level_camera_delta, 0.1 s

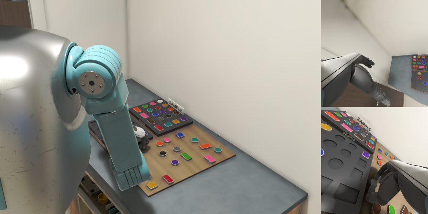R -73 821 1059, 0 100 0, 94 0 34, 11, tips 18 28 106, 18 64 107, 7 44 72. L -315 231 1178, 0 100 0, -10 0 -99, 96, tips 15 12 123, 21 -106 124, 4 -106 125. Base. Camera 830, 1 51 86, 100 -3 0

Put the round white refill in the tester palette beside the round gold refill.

R500496501500500500489t500506498i501494498m500500497
